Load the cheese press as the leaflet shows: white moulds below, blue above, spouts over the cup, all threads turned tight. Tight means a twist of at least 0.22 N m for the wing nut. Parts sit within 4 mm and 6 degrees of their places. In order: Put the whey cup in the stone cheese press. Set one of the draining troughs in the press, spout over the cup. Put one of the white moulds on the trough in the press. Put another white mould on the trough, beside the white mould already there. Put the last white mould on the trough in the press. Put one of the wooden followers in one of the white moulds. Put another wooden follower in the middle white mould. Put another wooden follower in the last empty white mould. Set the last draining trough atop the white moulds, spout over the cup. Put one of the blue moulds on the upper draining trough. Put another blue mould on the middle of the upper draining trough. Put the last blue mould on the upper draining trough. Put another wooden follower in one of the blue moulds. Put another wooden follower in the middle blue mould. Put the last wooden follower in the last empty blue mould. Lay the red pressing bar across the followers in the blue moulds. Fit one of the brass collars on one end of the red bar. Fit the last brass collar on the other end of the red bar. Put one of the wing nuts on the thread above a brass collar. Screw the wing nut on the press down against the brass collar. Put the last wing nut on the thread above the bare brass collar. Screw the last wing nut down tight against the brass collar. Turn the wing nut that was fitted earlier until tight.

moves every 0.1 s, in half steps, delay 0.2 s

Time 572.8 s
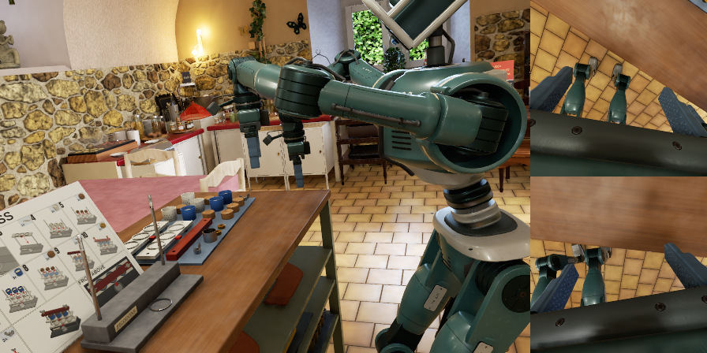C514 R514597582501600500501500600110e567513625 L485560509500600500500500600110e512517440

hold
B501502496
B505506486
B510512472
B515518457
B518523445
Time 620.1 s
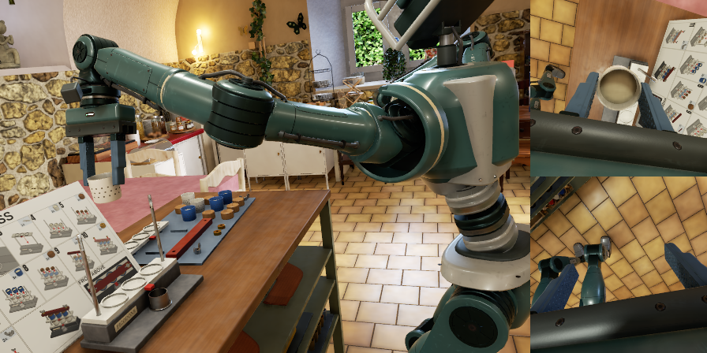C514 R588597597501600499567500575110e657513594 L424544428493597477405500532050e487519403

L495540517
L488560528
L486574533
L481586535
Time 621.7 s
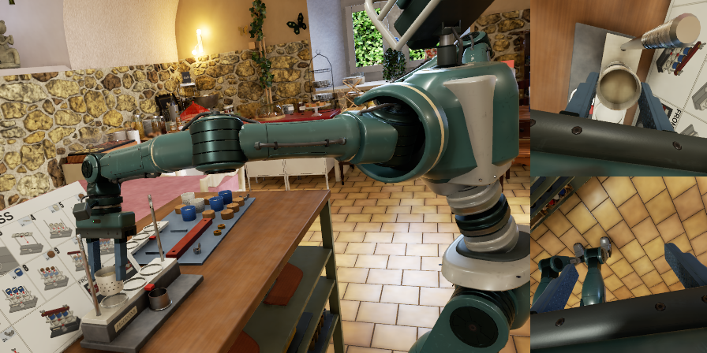C514 R588597597501600499567500575110e657513594 L408596445492597477405500532050e476531420

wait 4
L499498502
hold
hold
hold
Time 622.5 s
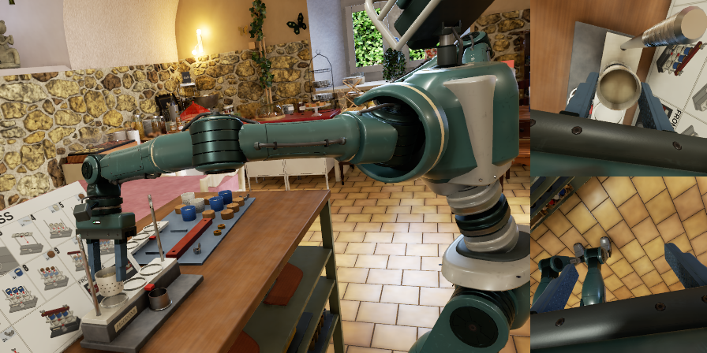C514 R588597597501600499567500575110e657513594 L408596446493597477405500531050e476532421

L500514500
L500526500
L500526500
L500516500
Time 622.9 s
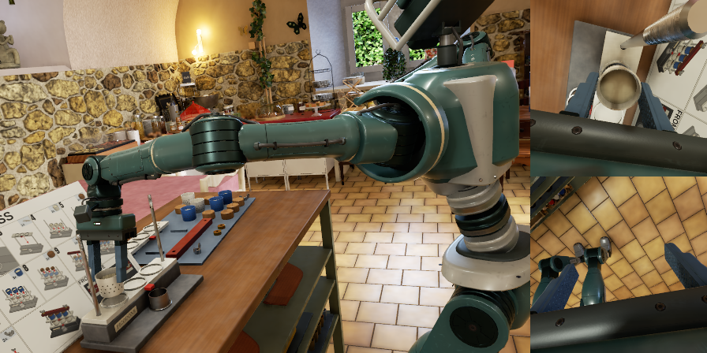C514 R588597597501600499567500575110e657513594 L408598446493597477405500531050e476532421

L500510500
L500510500
hold
hold
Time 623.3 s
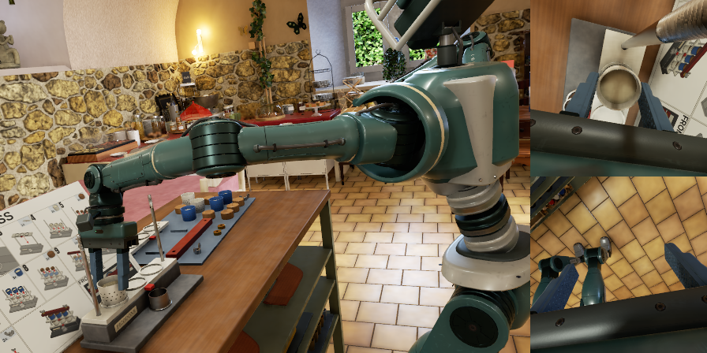C514 R588597597501600499567500575110e657513594 L408601446493597477405500531050e475533422

hold
L500500500500500500510
L500500500500500500509
hold
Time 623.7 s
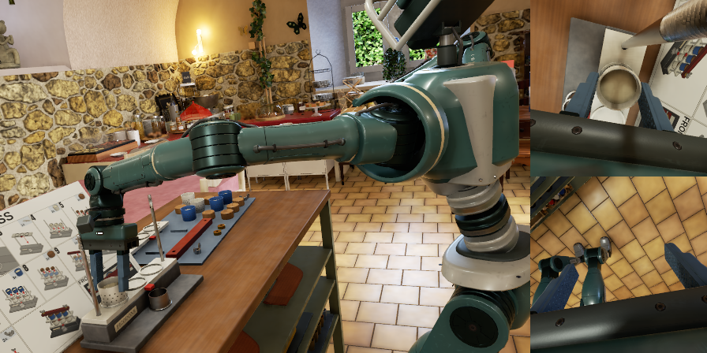C514 R588597597501600499567500575110e657513594 L408602446493597477405500531051e475534422

hold
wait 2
L500478500500500500504
L501450498500502500500
L501424494502506501500
